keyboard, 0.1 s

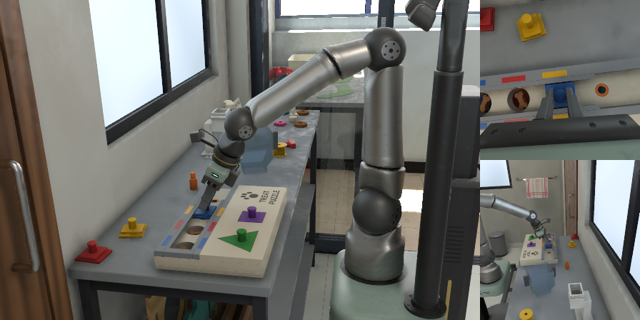R -102 504 1131, -42 90 10, 25 1 97, 20. Camera 569, -1 33 94, 100 3 0

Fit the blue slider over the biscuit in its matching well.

> a4 s16 x20
